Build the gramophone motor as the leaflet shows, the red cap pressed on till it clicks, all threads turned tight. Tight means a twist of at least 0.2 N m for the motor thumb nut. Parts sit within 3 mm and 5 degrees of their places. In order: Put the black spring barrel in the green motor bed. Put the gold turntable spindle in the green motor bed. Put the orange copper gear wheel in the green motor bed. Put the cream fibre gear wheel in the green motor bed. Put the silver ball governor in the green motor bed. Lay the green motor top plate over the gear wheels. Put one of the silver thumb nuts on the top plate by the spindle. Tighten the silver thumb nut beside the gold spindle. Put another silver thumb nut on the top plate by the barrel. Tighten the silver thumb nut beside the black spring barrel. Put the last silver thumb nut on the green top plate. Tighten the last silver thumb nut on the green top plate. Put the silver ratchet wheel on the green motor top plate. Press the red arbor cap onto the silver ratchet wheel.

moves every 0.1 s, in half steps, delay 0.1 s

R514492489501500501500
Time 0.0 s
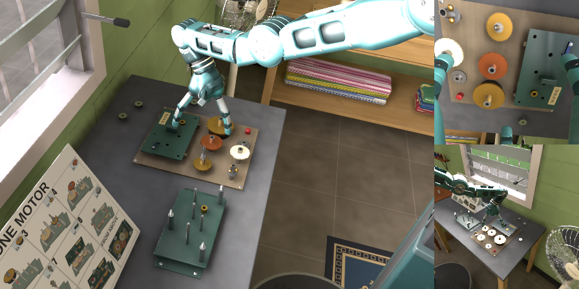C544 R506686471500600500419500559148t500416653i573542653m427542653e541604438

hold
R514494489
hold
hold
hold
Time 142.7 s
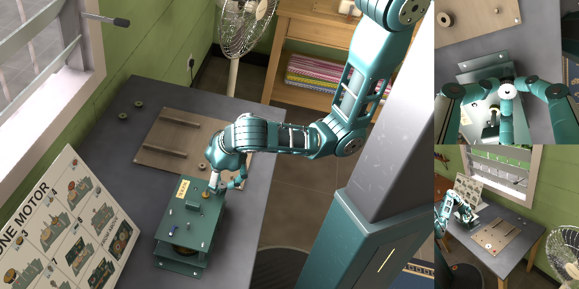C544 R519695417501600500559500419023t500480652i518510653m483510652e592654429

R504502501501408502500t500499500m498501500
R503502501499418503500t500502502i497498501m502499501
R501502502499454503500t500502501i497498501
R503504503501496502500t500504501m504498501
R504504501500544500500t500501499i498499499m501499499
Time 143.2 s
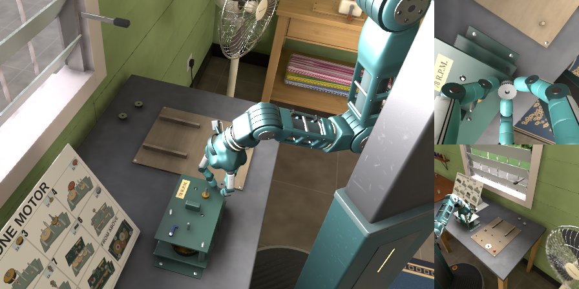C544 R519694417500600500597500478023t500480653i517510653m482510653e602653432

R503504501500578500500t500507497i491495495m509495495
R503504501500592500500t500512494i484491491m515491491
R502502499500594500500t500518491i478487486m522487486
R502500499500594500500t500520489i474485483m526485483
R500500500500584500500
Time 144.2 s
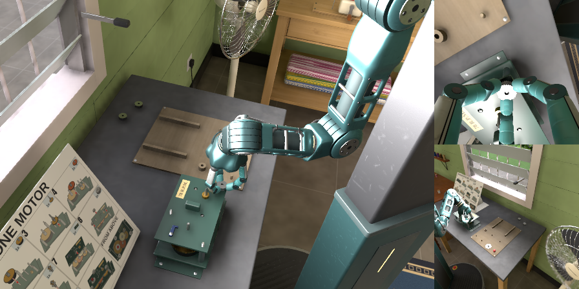C544 R520695417500600500531500405018t500483651i515509652m485509651e588654427

R501498502500502500500t500503499i496497498m504498498
R501498502500490500500t500499500i501500500m499500500
R502500499500454500500t500499500
R502500499500422500500t500498499i501500499m499501499
R504500501500410500500t500498499i501500499m498501499
R505502503500408500500t500497500i501501499m497502500
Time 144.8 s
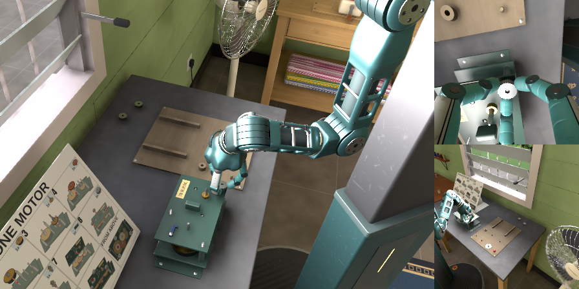C544 R519694417501600500572500431024t500480651i518510652m483510651e595654430

R503502503499408503500t500498500
R503502501499418503500t500501502i498499501m501499502
R503504501501454502500t500503501m502499501
R503504503500496500500i497498501m503498501
R503504501498544501500i499499499m501499499
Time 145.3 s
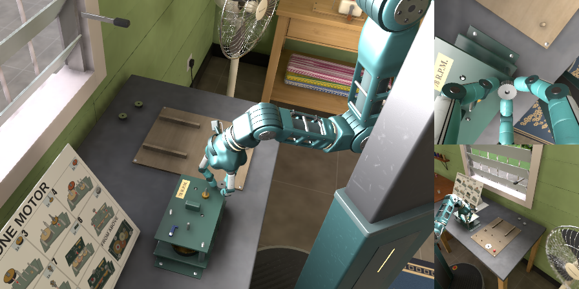C544 R519695417500600501598500478024t500480653i518510653m482510653e602653432

R503504501498578501500t500506497i491495495m509495495
R503502501500592500500t500514493i482490489m518489489
R502502499502594499500t500521489i474485483m526485483
R502500499502594499500t500521488i474485482m527485482
R502500499500584500500
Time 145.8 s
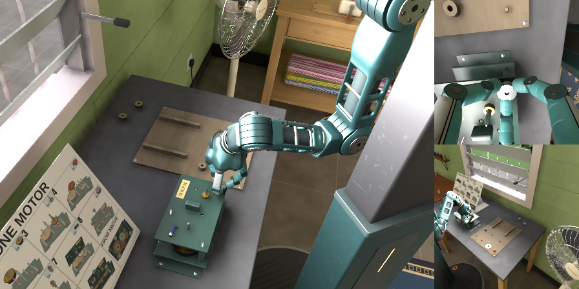C544 R520695417500600500558500418018t500483651i515509651m485509651e594654430

R503500501500550500500
hold
Rt500520489
hold
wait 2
R503498501
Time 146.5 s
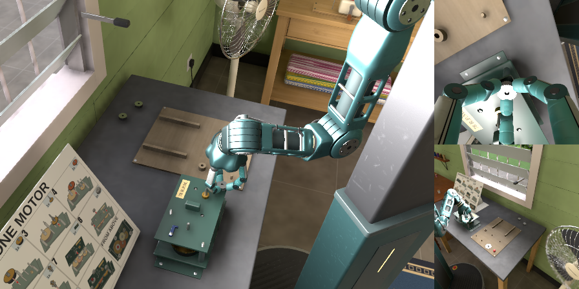C544 R520695417500600500532500405018t500483651i515509651m485509651e588654427

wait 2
Rt500513493i482490490m518490490
Rt500503499i496497498m504497498
Rt500499500i501500500m499500500
Rt500499500
Rt500498499i501501499m499501499
R503502501t500498499i501501499m499501499
Rt500497500i502501500m498501500
Ri502501500m498501500
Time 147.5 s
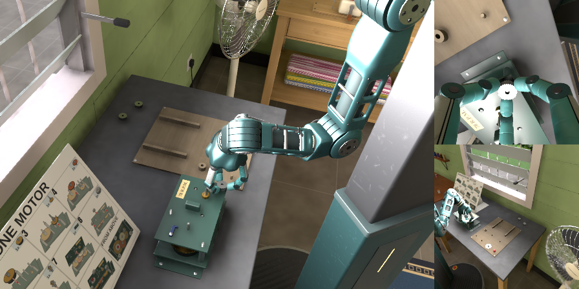C544 R519695417500600500531500405026t500479651i519511651m481511651e588654427

hold
Rt500498500i502501500m498501500
Rt500497501i502501501m498501501
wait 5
R502504499
hold
hold
